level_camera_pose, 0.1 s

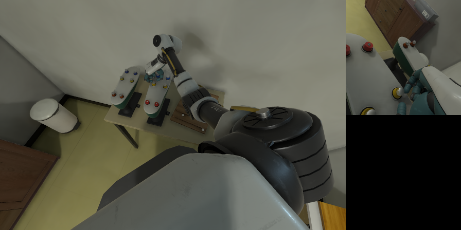R -100 597 541, 0 100 0, -97 0 -24, 9, tips 17 31 106, 18 65 108, 6 44 74, -10 40 66, -21 39 59. Base. Head -33 61. Camera 785, 0 88 48, 100 0 0
R475649385500600500403500476009t500500500i500500500m500500500r500500500l500500500 B500500500 E500500

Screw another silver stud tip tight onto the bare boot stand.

R471650384500600500403500476008t501500500i500498500
